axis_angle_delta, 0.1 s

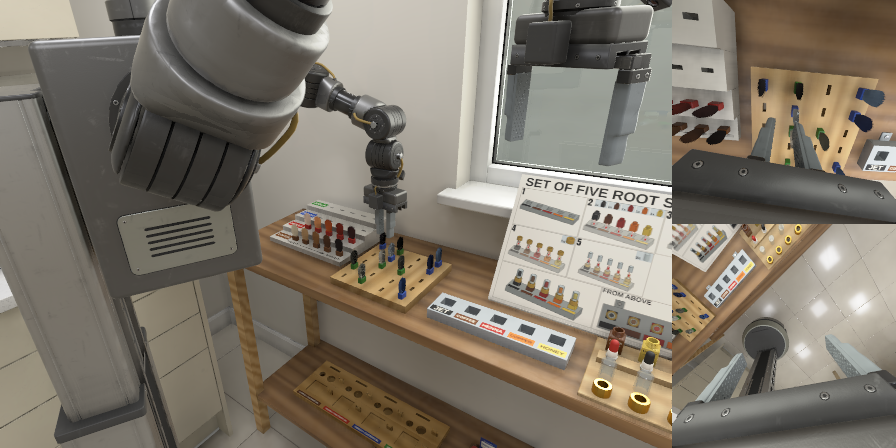R 430 -325 471, 0 0 -100, 0 -100 0, 110. L 537 250 103, 0 0 -100, 33 -94 0, 25. Base. Camera 54 -639 584, 33 85 -41, 92 -38 -6

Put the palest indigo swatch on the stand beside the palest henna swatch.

right position: 0.0 0.0 0.0
left position: 0.6 -1.3 -0.8; rotation: 0.00 -0.03 1.00 7.0
